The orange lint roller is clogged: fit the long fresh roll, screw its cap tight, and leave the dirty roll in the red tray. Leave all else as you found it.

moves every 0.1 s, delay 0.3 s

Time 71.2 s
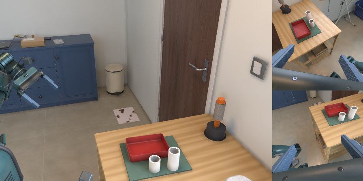C528 R474643361496555583599490511110e431639261 L412625465574566485462523410110e334642510

hold
R500498500 L500498500
R500493500e500493500 L500493500e500493500
R500487500e499486500 L500487500e498486500
R500482500e500481500 L500481500e500481500
R500477500e502480500 L500477500e504479501
R500473500e502478501 L500474500e506476501
R500476500e501479500 L500476500e504478501
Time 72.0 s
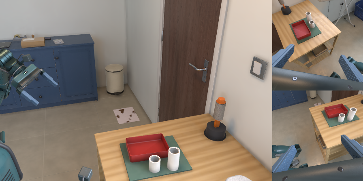C528 R474638361496555583599490511110e432635261 L412620465574566485462523410110e334637511

R500478500e501479500 L500477500e502478500
R500478500e500477500 L500478500e499478500
R500477500e500477500 L500478500e499477500
R500477500e500477500 L500477500e500477500
R500478500e499477500 L500478500e499477500
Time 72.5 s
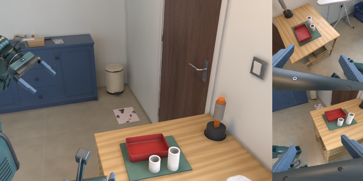C528 R474626361496556583599490511110e432625261 L412607465574566485462523410110e336627511

R500479500e499477500 L500478500e499478500
R500478500e500478500 L500478500e500478500
R500478500e500478500 L500478500e500478500
R500479500e500478500 L500479500e498478500
R500482500e498477499 L500482500e494479499
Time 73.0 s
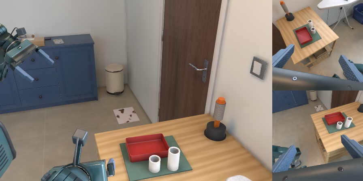C528 R474612361496556583599490511110e432610261 L412594465574566485462523410110e336613511

R500487500e497480499 L500487500e491483498
R500494500e498489499 L500494500e494491498
hold
hold
hold
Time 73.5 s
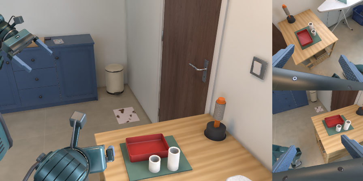C528 R474604361496556583599490511110e431600261 L412586465574566485462523410110e333603510

hold
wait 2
B500502498
B499505496
B499507493
B499509491
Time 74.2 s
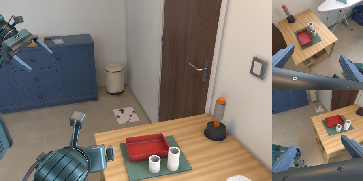C528 R474604361496555583599490511110e431600261 L412586465574566485462523410110e333603511

B499510490
B499512488
B499514486
B498517484
B498519483
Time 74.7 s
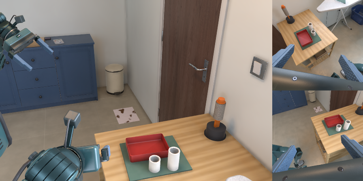C528 R471604362499555583599490508110e424600263 L412586468573566483459523412110e335603516

B498520481
B498522479
B498524477
B497525475
B497526474
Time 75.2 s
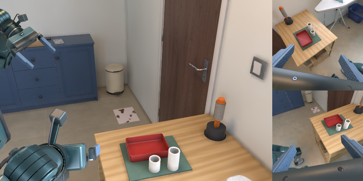C528 R464604363504555583599490502110e410600268 L412586473572566478454523414110e339603527

B497528473
B498530471
B498532470
B497533469
B497534467
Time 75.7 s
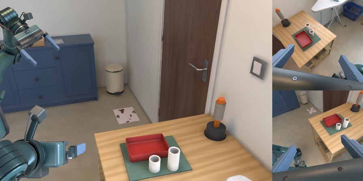C528 R455604366512555582599490492110e391600277 L414586480570566471445523419110e346603542

B497535466
B497536465
B497537464
B497537464
B496538463
